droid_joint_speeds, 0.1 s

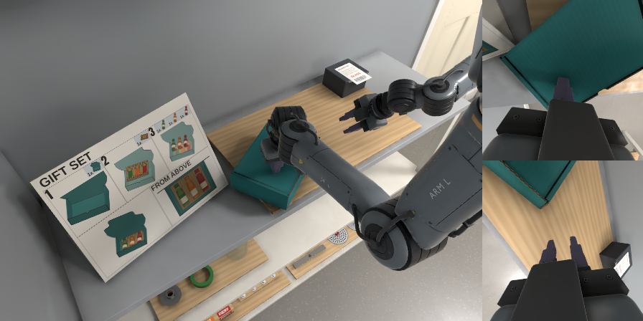R joints -27 36 -46 110 46 -44 -34, 262 -250 109, 56 -16 -82, 62 -58 53, 30. L joints 3 4 -36 84 -20 -71 11, 388 -3 97, 15 -15 -98, -70 -71 0, 0. Torso joints 725. Base. Camera 163 609 841, 32 -59 -74, -88 -47 -1

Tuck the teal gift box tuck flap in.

[-0.20, 0.22, 0.03, -0.28, 0.47, 0.71, -0.09, 0.68, 0.19, -0.23, 0.12, -0.09, -0.14, -0.17, -0.07, 1.00, 0.000, 0.000, 0.000, 0.00]
